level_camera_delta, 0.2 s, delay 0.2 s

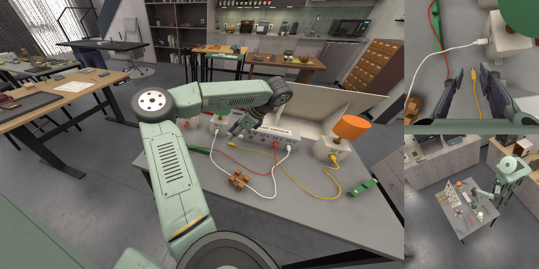R 136 404 447, -38 90 20, 47 0 88, 35. Base. Camera 482, 0 67 74, 100 0 0

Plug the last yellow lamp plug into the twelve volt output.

R509516500500492500487 B500500500
